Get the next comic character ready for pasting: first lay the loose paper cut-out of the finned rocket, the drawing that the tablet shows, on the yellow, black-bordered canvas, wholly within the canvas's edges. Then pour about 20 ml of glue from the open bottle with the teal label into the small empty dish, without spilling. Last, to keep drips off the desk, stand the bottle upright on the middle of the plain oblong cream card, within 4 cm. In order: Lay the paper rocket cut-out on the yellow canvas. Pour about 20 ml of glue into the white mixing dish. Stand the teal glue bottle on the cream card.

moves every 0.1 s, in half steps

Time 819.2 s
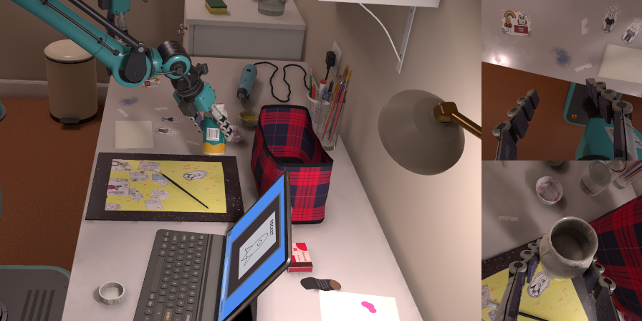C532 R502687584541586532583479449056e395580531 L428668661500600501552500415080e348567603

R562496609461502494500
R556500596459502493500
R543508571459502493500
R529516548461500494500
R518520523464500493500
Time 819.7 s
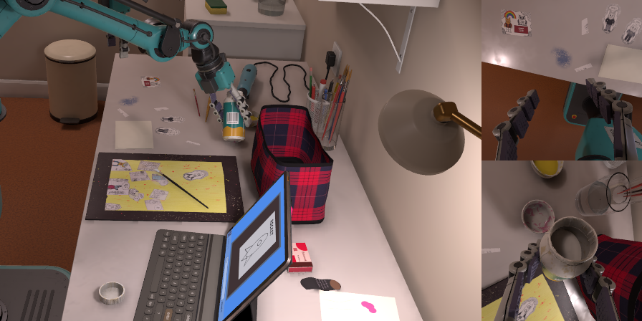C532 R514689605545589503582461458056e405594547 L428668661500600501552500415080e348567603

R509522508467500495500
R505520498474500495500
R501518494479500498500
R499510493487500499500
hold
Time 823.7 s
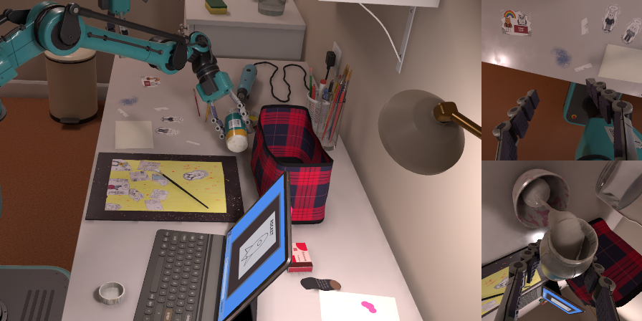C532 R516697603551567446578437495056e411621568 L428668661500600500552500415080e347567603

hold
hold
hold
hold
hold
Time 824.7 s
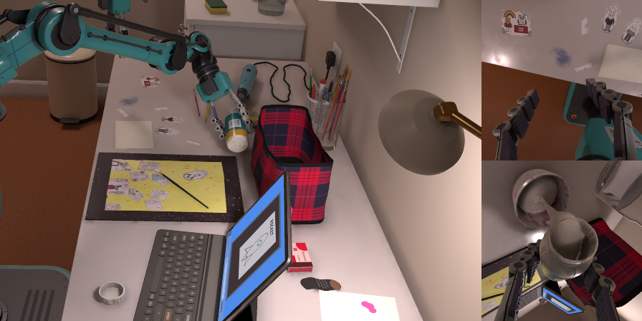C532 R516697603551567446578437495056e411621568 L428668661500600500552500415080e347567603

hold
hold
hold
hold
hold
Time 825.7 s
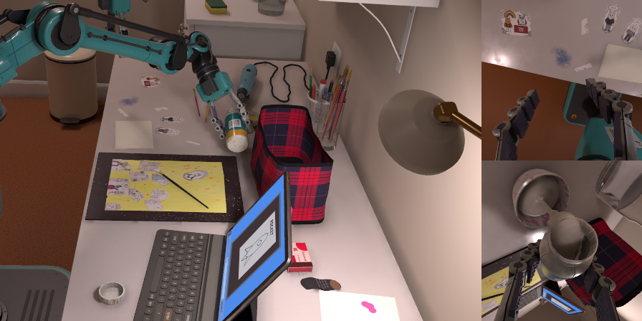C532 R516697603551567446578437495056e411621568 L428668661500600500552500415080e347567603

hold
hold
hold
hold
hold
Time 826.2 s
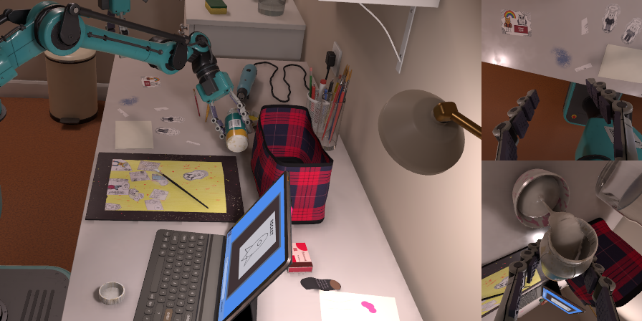C532 R516697603551567446578437495056e411621568 L428668661500600500552500415080e348567603

hold
hold
hold
hold
hold
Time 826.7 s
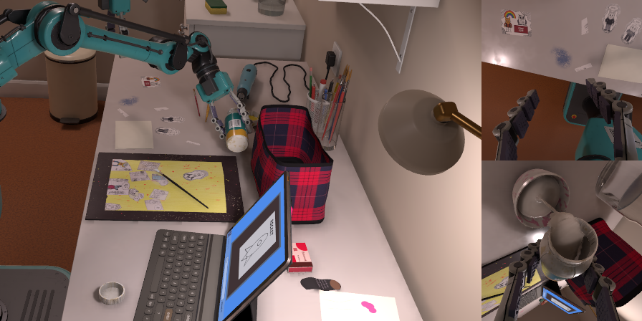C532 R516697603551567446578437495056e411621568 L428668661500600500552500415080e348567603

R499496497501500498500
R501498498503500499500
R500500500513500499500
R498504499528500501500
R497498501538500503500
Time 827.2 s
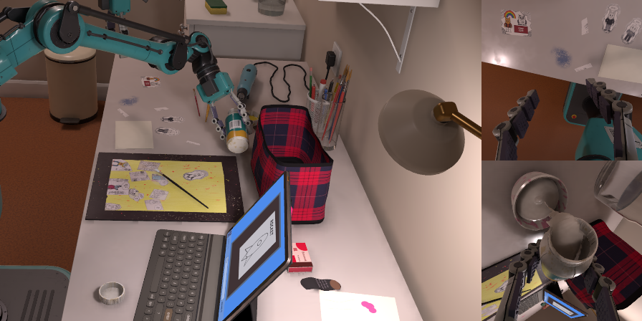C532 R516698604551570450577437491056e411619567 L428668661500600500552500415080e348567603

R497488501541500505500
R496480505543500506500
R498476506544500504500
R497476507544500504500
R497478507542500503500
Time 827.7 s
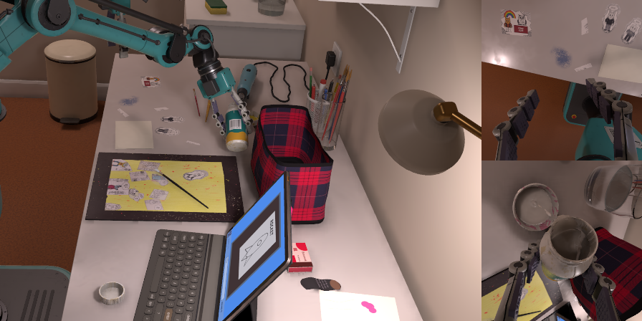C532 R516696605549583471579445474056e409606558 L428668661500600500552500415080e348567603

R498484506530500502500
hold
hold
R498494499
hold
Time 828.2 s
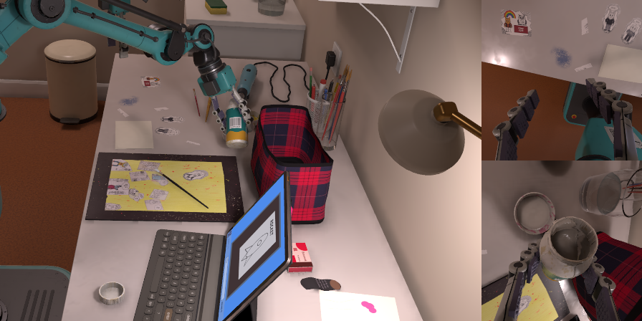C532 R516694606548587485580450466056e408601555 L428668661500600500552500415080e348567603

hold
hold
hold
hold
hold
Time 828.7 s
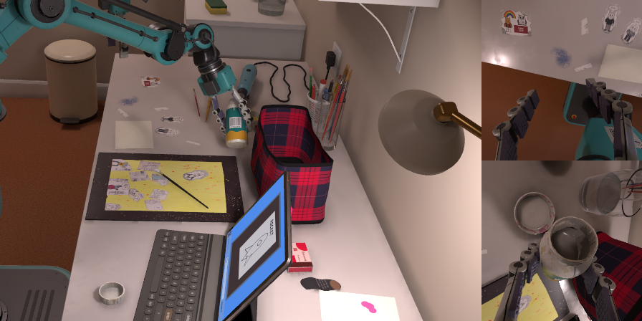C532 R516694606548587485580450466056e408601555 L428668661500600500552500415080e348567603

hold
hold
hold
hold
R497490501508500501500
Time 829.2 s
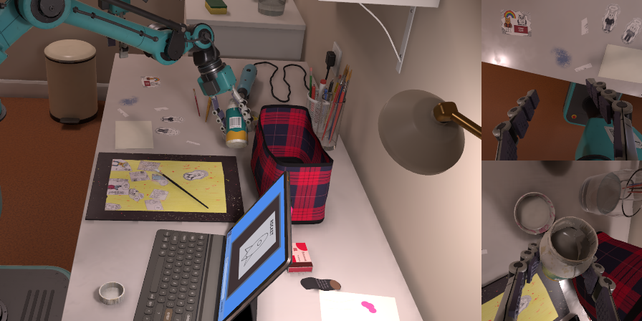C532 R516694606548587485580450466056e408601555 L428668661500600500552500415080e348567603

R496484505516500503500
R494474508525500502500
R492468509533498504500
R484466511540498504500
R475468513543498506500
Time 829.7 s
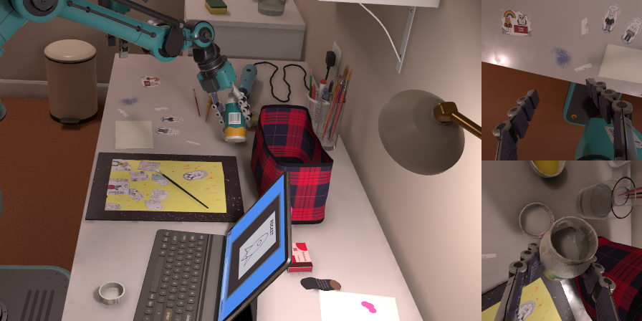C532 R515690608546589501581459458056e406596550 L428668661500600500552500415080e348567603

R461472514546500505500
R449478513548500505500
R432484510549500504500
R419490511548500505500
R402496510546500505500
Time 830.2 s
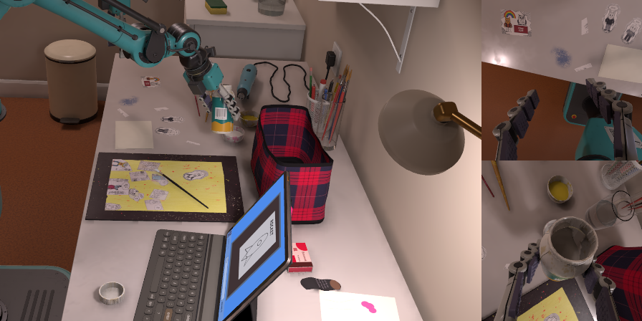C532 R506686611543586528582475448056e398586541 L428668661500600500552500415080e348567603

R389498511543500506500
R375498511538500503500
R366498512533498504500
R359500513529498504500
R359500513524498504500
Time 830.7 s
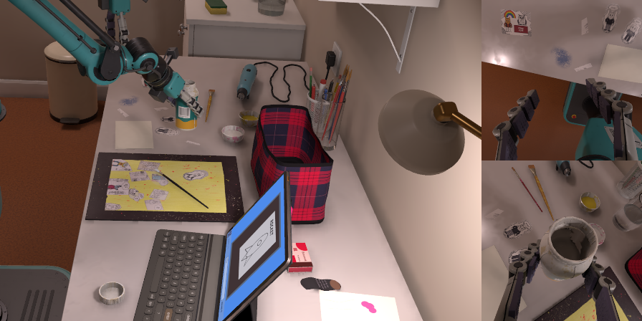C532 R479687614541574553582494444056e387577535 L428668661500600500552500415080e348567603

R362500512518500503500
R369502511
R383510508
R401518507
R426532505
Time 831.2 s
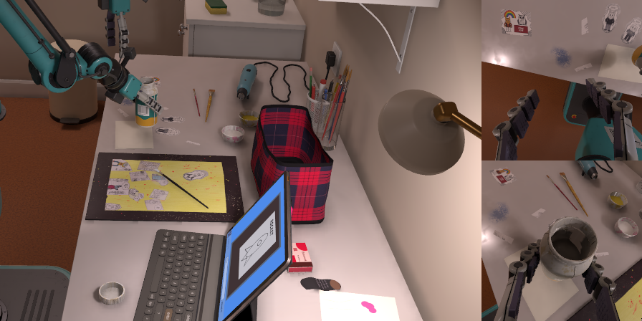C532 R453689616541570558582500443056e377573534 L428668661500600500552500415080e348567603

R451542503
R473544501
R487538499
R494522498
hold
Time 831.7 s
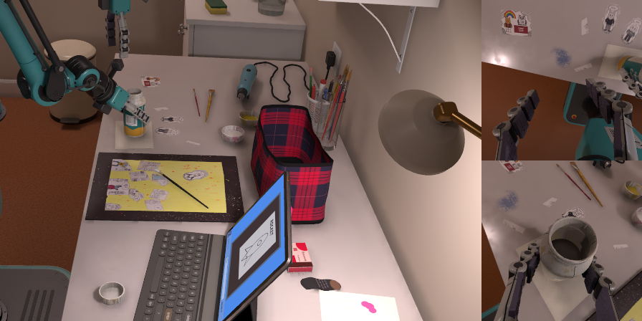C532 R447697617540570559582500443056e381576540 L428668661500600500552500415080e348567603

hold
hold
hold
hold
hold
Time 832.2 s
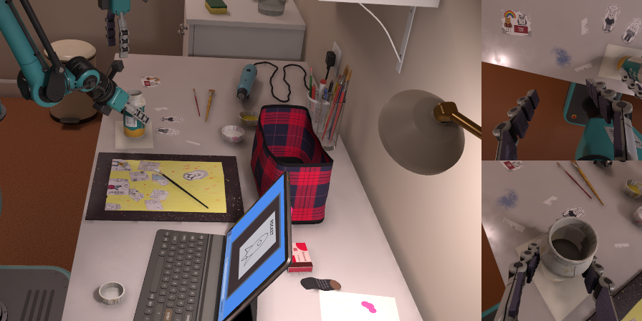C532 R447698617540571558582500443056e381577540 L428668661500600500552500415080e348567603

hold
hold
hold
hold
R498498499500500500539
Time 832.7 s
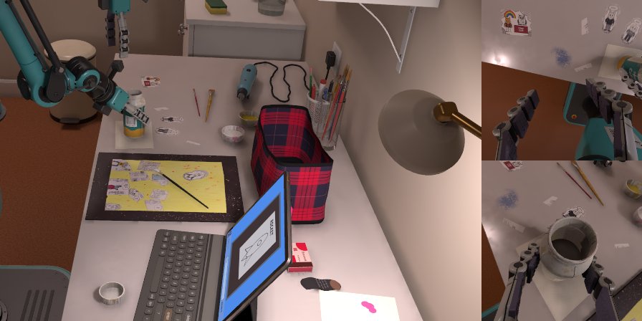C532 R447698617540571558582500443056e381577540 L428668661500600500552500415080e348567603

hold
hold
R499496497
hold
hold
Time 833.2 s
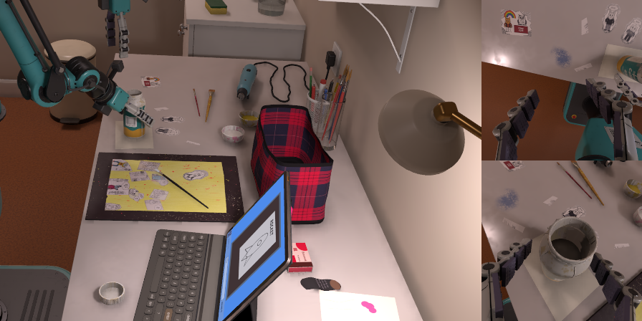C532 R447698617540571558582500443095e381577540 L428668661500600500552500415080e348567603

R497486497
R494468493
R490446487
R486426481
R487410479500500500509
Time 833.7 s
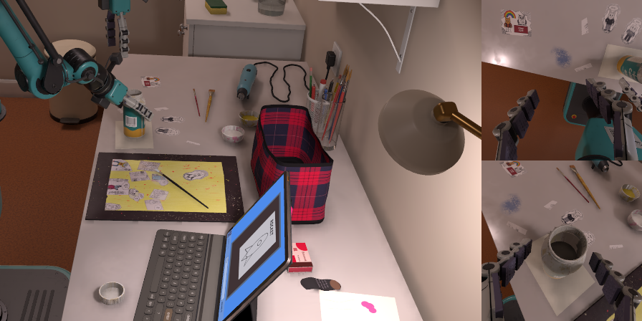C532 R446691615540571558582500443095e376573534 L428668661500600500552500415080e348567603

R486400481
R486400481501500498517
R487406484
R489416484503500499504
R492428488
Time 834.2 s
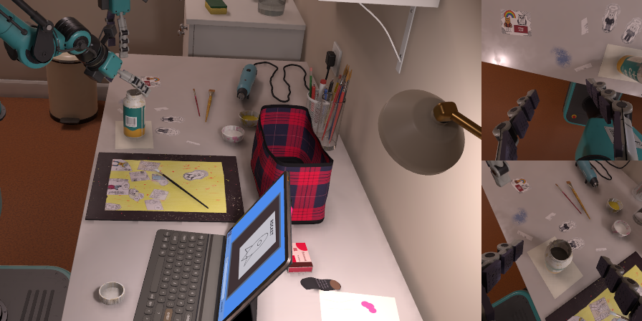C532 R444674612540571558582500443114e359567518 L428668661500600500552500415080e348567603

R493446491
R496468494
hold
hold
hold
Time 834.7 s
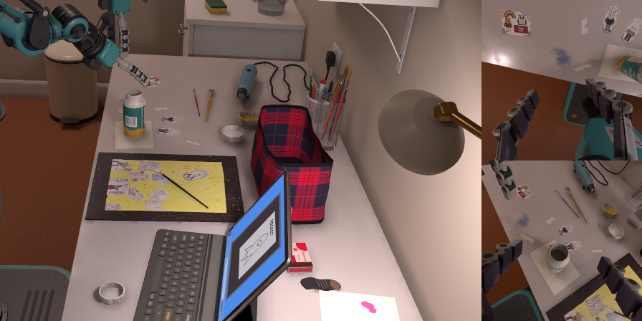C532 R443665611540571558582500443116e355567514 L428668661500600500552500415080e348567603

hold
hold
hold
hold
hold
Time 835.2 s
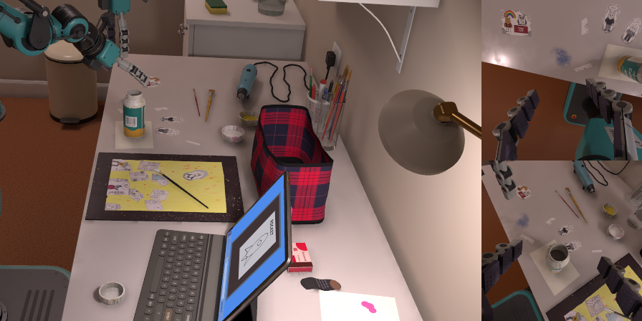C532 R443665611540571558582500443116e355567514 L428668661500600500552500415080e348567603

hold
hold
hold
hold
hold
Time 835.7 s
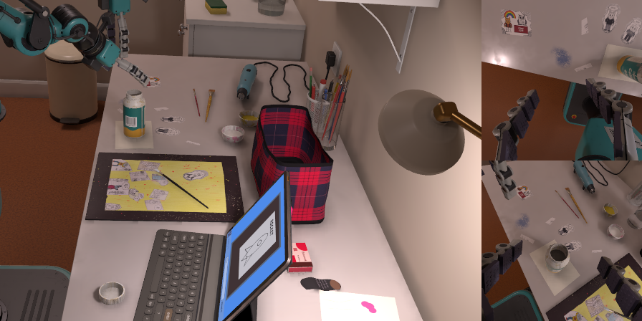C532 R443665611540571558582500443116e355567514 L428668661500600500552500415080e348567603

hold
hold
hold
hold
hold
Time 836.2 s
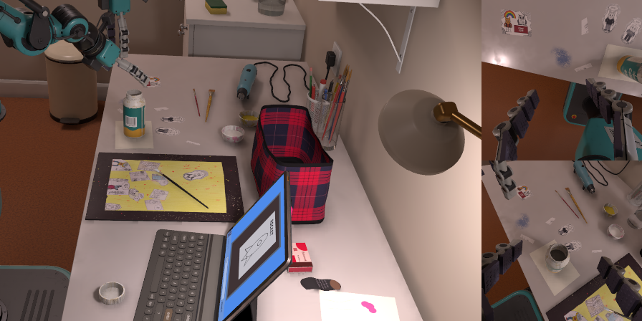C532 R443665611540571558582500443116e355567514 L428668661500600500552500415080e348567603

done
